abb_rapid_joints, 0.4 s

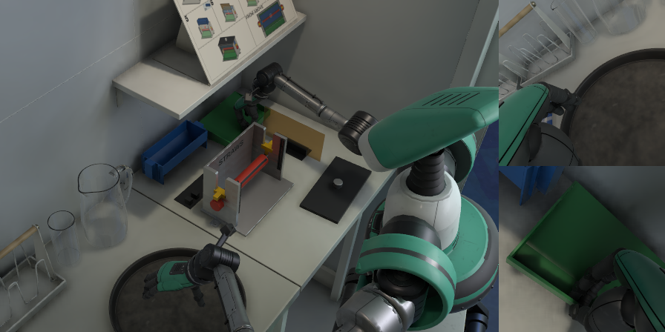R joints 47 35 1 54 29 -79 -9, 572 -513 27, -29 6 -96, 93 -20 -29, 0, tips 15 39 124, 23 52 125, 7 52 124, -10 40 60, -21 39 54. L joints 92 66 -97 122 -133 63 -112, 502 205 119, 0 0 -100, -100 0 0, 96, tips 15 12 123, 21 -106 124, 4 -106 125, -13 -107 122, -28 -104 102. Torso joints 231. Base. Camera 130 990 1360, 20 -69 -69, -94 -33 6
T_ROB_R: MoveAbsJ [47.4,35.1,0.8,53.9,28.7,-78.6,-8.5], vmax, fine, tool0;
T_ROB_R: g_MoveTo 0.0;
T_ROB_R: Set_thumb [15.4,38.6,123.9];
T_ROB_R: Set_index [23.4,51.9,124.9];
T_ROB_R: Set_middle [6.6,52.1,124.1];
T_ROB_R: Set_ring [-9.6,39.7,59.6];
T_ROB_R: Set_little [-20.9,39.2,54.1];
T_ROB_L: MoveAbsJ [92.0,65.7,-96.6,121.7,-132.9,63.4,-112.2], vmax, fine, tool0;
T_ROB_L: g_MoveTo 96.0;
T_ROB_L: Set_thumb [15.1,12.0,123.1];
T_ROB_L: Set_index [21.1,-105.6,124.2];
T_ROB_L: Set_middle [4.0,-106.2,125.3];
T_ROB_L: Set_ring [-12.6,-106.9,121.5];
T_ROB_L: Set_little [-28.1,-104.4,102.2];
Set_torso [231.3];
Set_base [0.0,0.0,0.0];

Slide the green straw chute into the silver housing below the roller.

T_ROB_R: MoveAbsJ [39.8,36.9,5.7,68.6,30.7,-78.7,-5.5], vmax, fine, tool0;
T_ROB_R: Set_thumb [20.6,75.4,102.9];
T_ROB_R: Set_index [19.2,34.5,115.7];
T_ROB_R: Set_middle [4.4,36.9,114.2];
T_ROB_R: Set_ring [-9.5,40.9,57.1];
T_ROB_R: Set_little [-21.0,40.2,51.7];
Set_base [0.1,0.0,0.0];
